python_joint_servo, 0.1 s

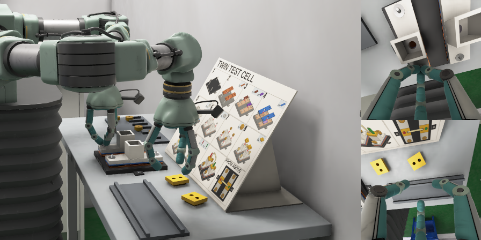R joints 111 70 -111 115 -117 103 -40, 411 -379 100, 0 1 -100, -61 -79 -1, 55, tips 0 -35 146, 31 17 147, -31 18 147. L joints 90 8 -95 120 -125 104 2, 332 -35 53, 1 0 -100, 21 -98 0, 3, tips 0 9 146, 8 -5 147, -9 -5 147. Torso joints 338. Base. Camera 10 -1537 535, 32 91 -27, 95 -32 4
right.servo_j([1.930, 1.220, -1.934, 2.015, -2.036, 1.799, -0.703])
right.gripper.move(0.055)
right.move_thumb(0.000, -0.035, 0.146)
right.move_index(0.031, 0.017, 0.147)
right.move_middle(-0.031, 0.018, 0.147)
left.servo_j([1.573, 0.132, -1.651, 2.099, -2.188, 1.815, 0.038])
left.gripper.move(0.003)
left.move_thumb(0.000, 0.009, 0.146)
left.move_index(0.008, -0.005, 0.147)
left.move_middle(-0.009, -0.005, 0.147)
torso.move(0.338)
base.move(0.000, 0.000, 0.000)

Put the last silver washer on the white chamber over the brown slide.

right.move_thumb(0.000, -0.035, 0.147)
right.move_index(0.030, 0.017, 0.147)
left.gripper.move(0.012)
left.move_thumb(0.000, 0.015, 0.147)
left.move_index(0.013, -0.008, 0.147)
left.move_middle(-0.013, -0.007, 0.147)
